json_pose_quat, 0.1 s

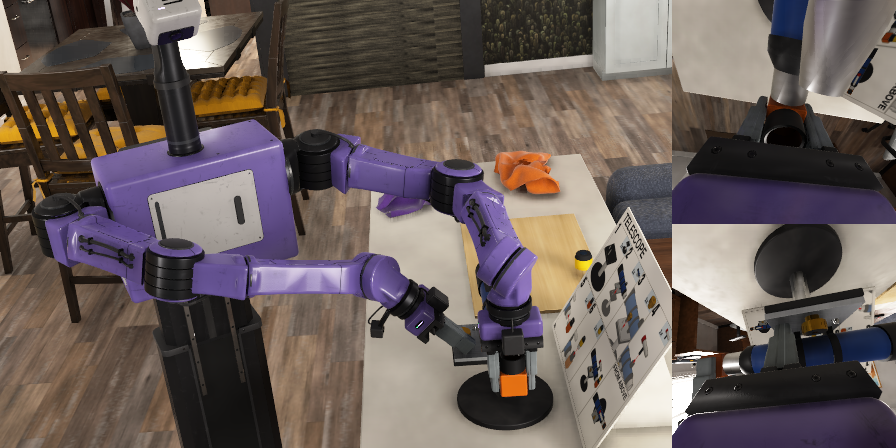R 456 343 156, 31 64 -71, -90 44 0, 0. L 611 341 174, 0 1 -100, 43 90 1, 46. Base. Camera 1678 -303 1064, -85 30 -43, 38 92 -12
{"right": {"position": [0.456, 0.343, 0.156], "rotation": [0.324, -0.489, 0.784, 0.203], "gripper": 0.000}, "left": {"position": [0.611, 0.341, 0.174], "rotation": [0.003, -0.222, -0.975, -0.004], "gripper": 0.046}, "base": [0.000, 0.000, 0.000]}

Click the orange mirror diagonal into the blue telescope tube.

{"right": {"position": [0.455, 0.344, 0.149]}, "left": {"position": [0.608, 0.342, 0.175], "gripper": 0.036}}
